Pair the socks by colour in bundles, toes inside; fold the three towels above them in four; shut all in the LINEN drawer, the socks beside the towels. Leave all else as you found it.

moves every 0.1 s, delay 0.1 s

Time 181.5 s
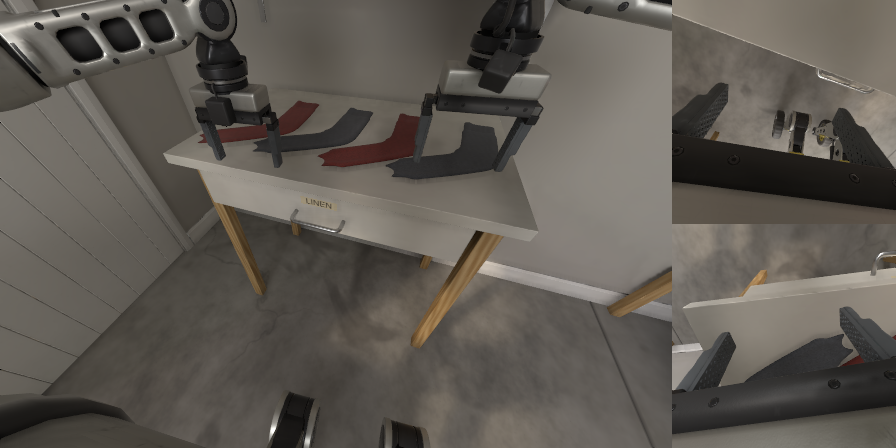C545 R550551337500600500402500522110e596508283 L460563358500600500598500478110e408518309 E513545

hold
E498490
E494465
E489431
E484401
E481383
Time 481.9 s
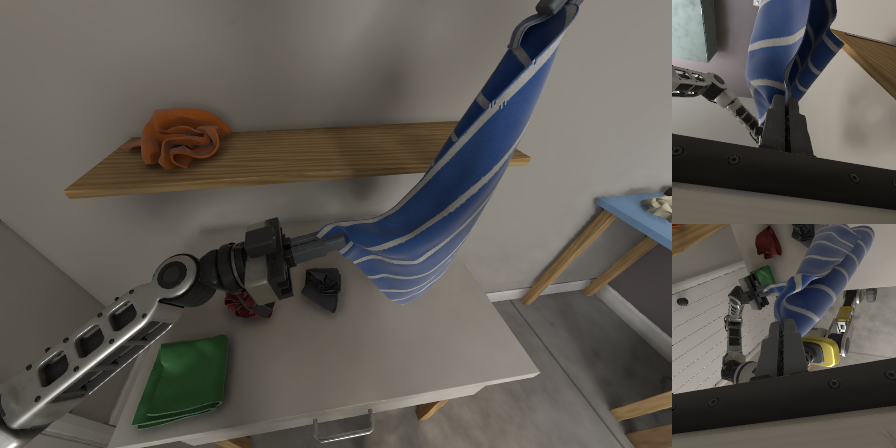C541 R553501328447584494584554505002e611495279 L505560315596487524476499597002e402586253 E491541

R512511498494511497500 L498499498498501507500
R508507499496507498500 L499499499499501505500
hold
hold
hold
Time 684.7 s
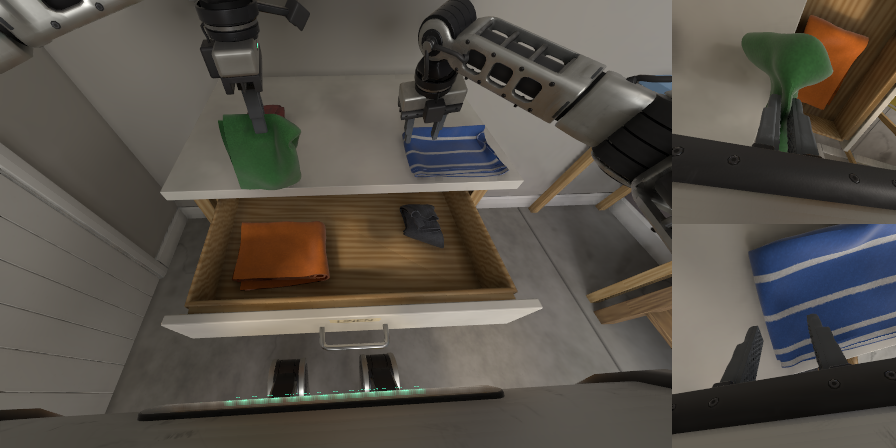C554 R551585374515597521599485501047e589540307 L472561346500600500516500401009e416520303 E497554

hold
hold
hold
L508501496500507500500
L516501492500514500500
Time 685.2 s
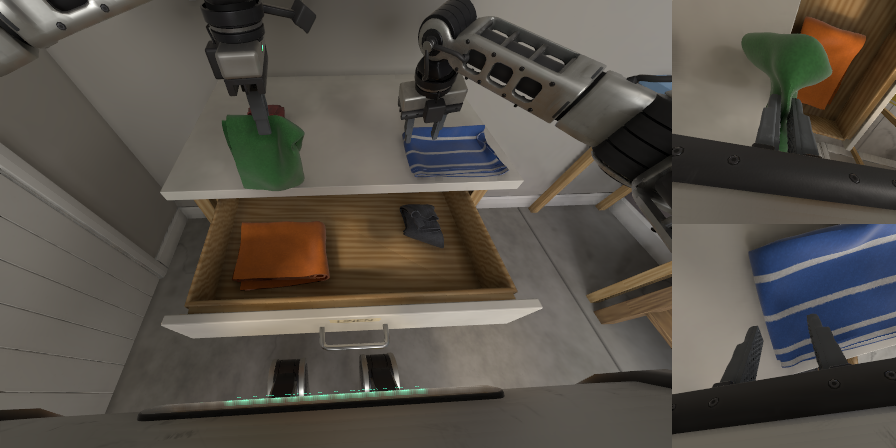C554 R551585374515597521599485501047e589540307 L473561346500600500513500401009e416520303 E497554

L520501491500516500500
L519502491500515500500
L519502490500515500500
L520502491500515499500
L520502491500516499500
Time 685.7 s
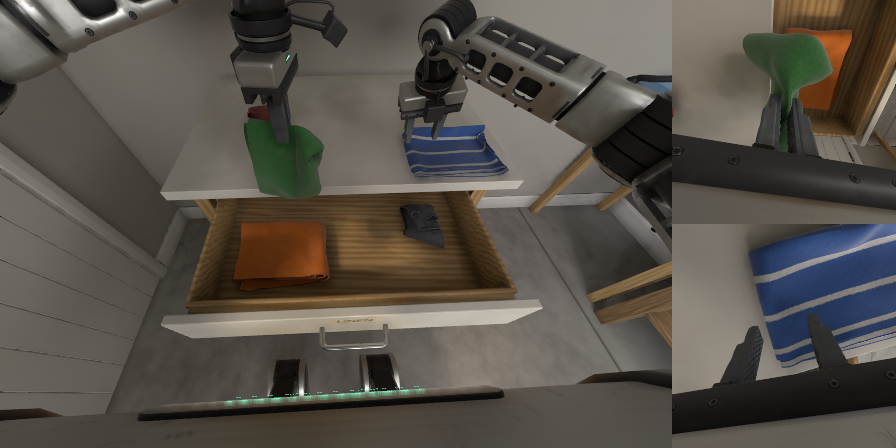C554 R551585374515597521599485501047e589540307 L483562341500600500486500401009e421521305 E497554

L519502491500516500500
L519502491500515500500
L519502491500515500500e512497503
L519501491501515500500
L519501491501515500500
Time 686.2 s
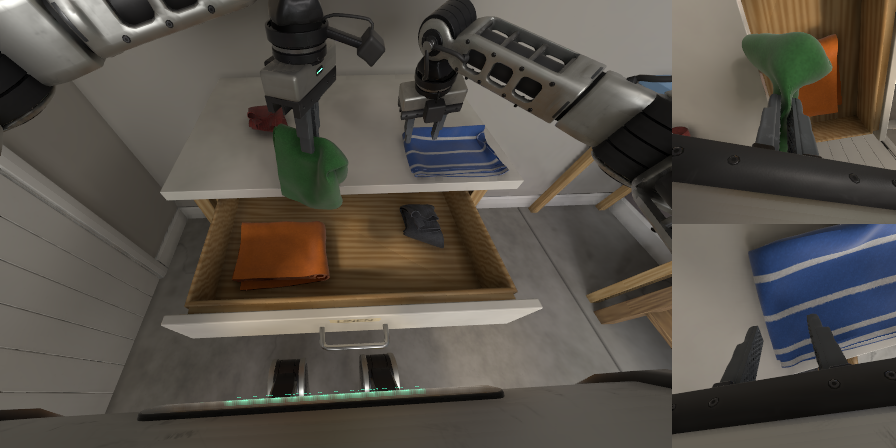C554 R551585374515597521599485501047e589540307 L493563336501600500458500409009e428521307 E497554

L519504491500516500500
L519507492500516500500
L519508493500515500500
L518508493500515500500
L518507492500515500500
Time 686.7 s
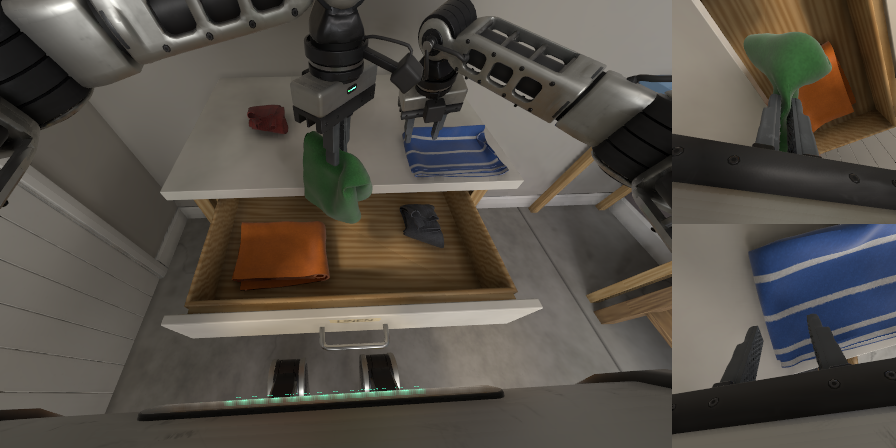C554 R551584374515597521599485501047e589540307 L504566331500600500434500425009e436522309 E497554

L518507492500515500500
L519508492500515500500
L519508493500515500500
L518508493500515500500
L518507492500515499500
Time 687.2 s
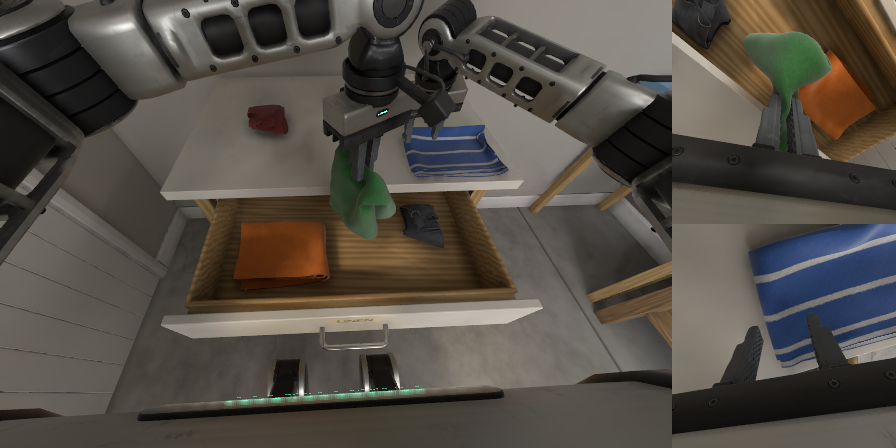C554 R551584374515597521599485501047e589540307 L514570327500600500415500447009e445524310 E497554

L519507492500516499500
L519508493501516500500
L519508493501515500500
L518507492500515500500e518500499
L518507492500515500500e516500498
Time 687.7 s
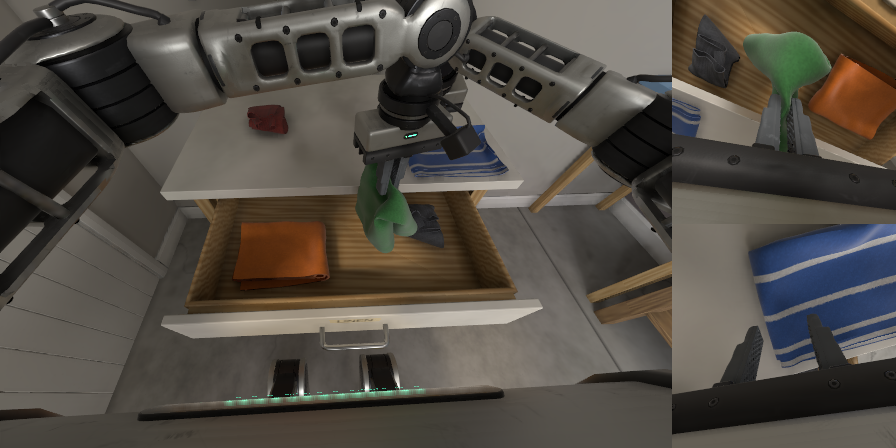C554 R551584374515597521599485501047e589540307 L525575323501600501404501473009e454527310 E497554

L518508493500514500500e517503498
L514510496500509500500e513506499
L509510497e508505499
L507512498500502499500e506505500
R500499500 L507511499
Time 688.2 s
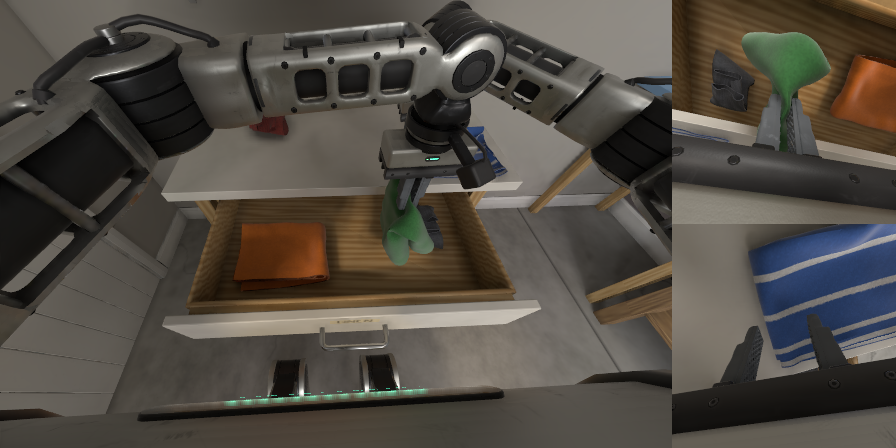C554 R551585374515597521599485501047e589541307 L533580320500600500400500492009e461529309 E497554

L507511499500501500500
L507511498
L507512498500501500500
L507512498
L507511499500502500500
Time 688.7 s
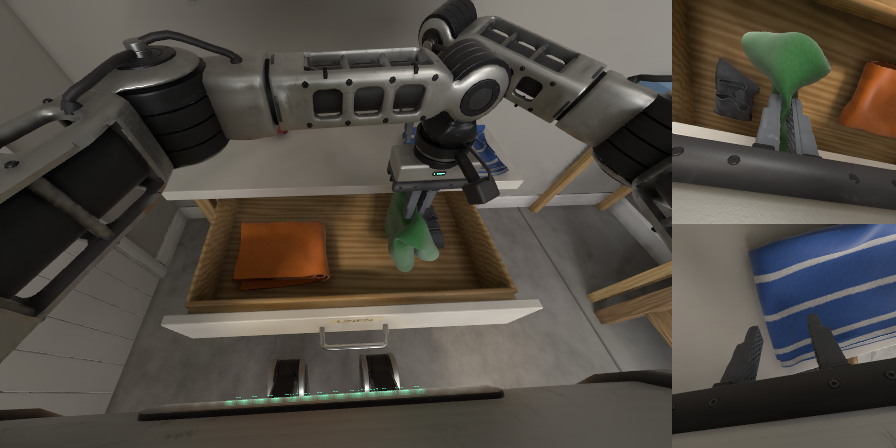C554 R551584374515597521599485501047e589540307 L537586319500600500400500494009e465531308 E497554

L507511499
L508512498
L507511498
L504506500501501500500
L501502500
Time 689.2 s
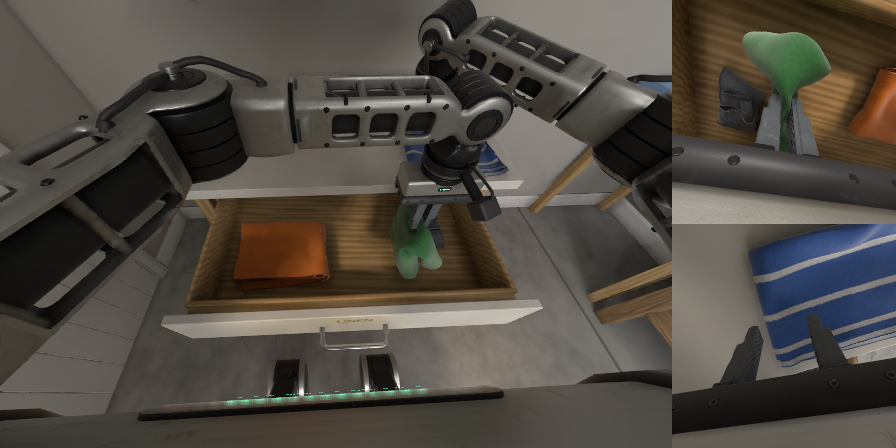C554 R551584374515597521599485501047e589540307 L541593318500600500400500495009e469535306 E497554

hold
hold
hold
hold
hold
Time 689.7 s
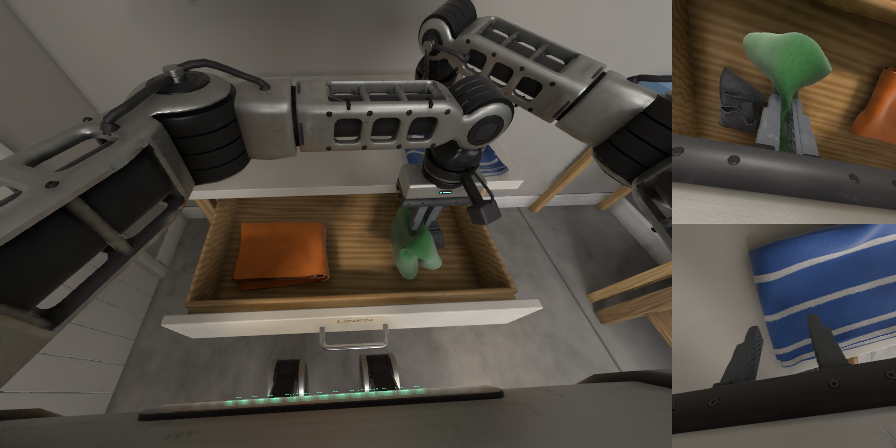C554 R551584374515597521599485501047e589540307 L541593318500600501400500496009e470535306 E497554

hold
hold
hold
hold
hold
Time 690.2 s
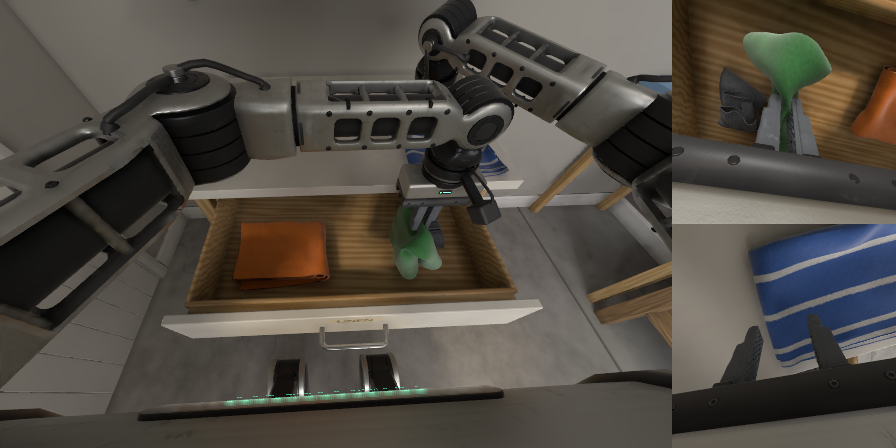C554 R551584374515597521599485501047e589540307 L541593318500600501400500496009e470535306 E497554

hold
hold
hold
L498503500499501499500
L496506500499501497500
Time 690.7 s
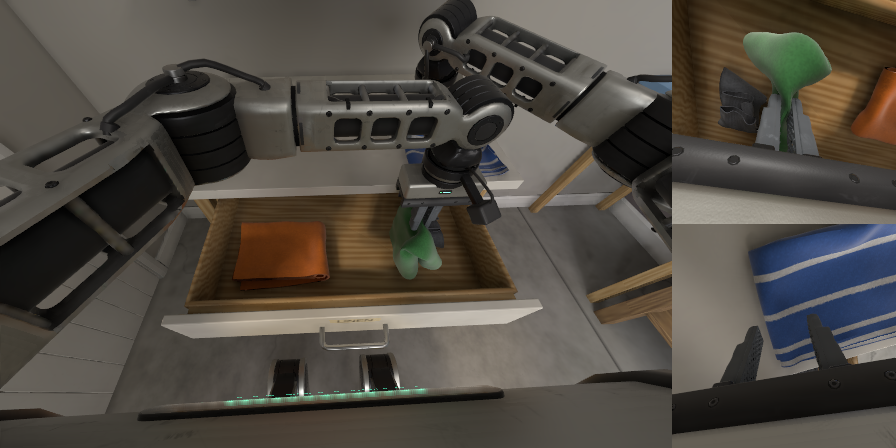C554 R551584374515597521599485501047e589540307 L541593318500600501400500496009e470535306 E497554

L496507500500500497500
L496506500500500497500
L496506500500501497500
L495507501500501497500
L493508501500500496500
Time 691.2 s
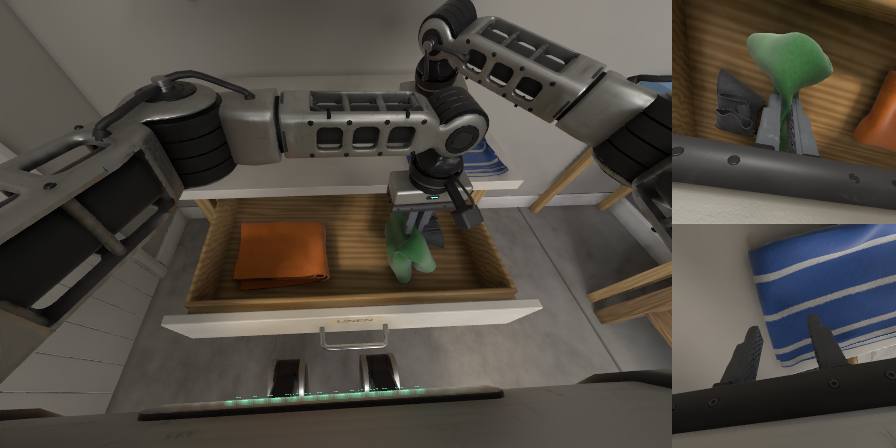C554 R551584374515597521599485501047e589540307 L539597318505600500400505496009e464538307 E497554

L492508500500500495500
L491509499500500495500
L491510499500500495500
L491509500500500495500
L491509500500500495500
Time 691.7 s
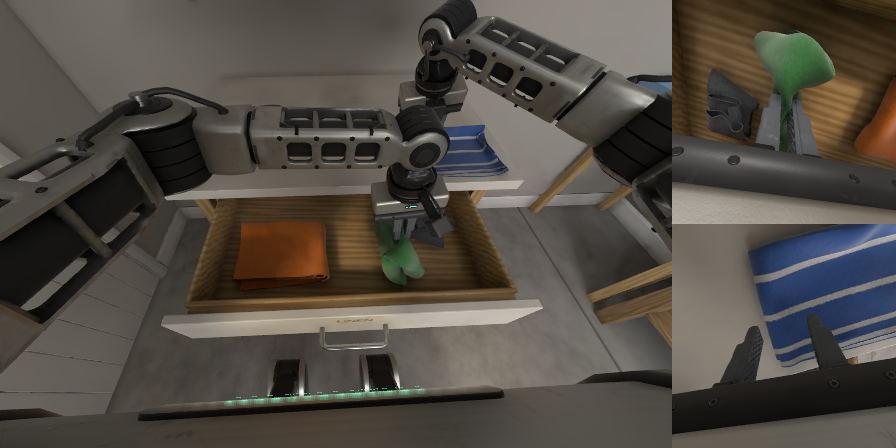C554 R551584374515597521599485501047e589540307 L534602318514599500401513496009e455542308 E497554

L490509500500500495500
L490509499500500495500
L491509499501500495500
L491510500501500495500
L491510500500500495500
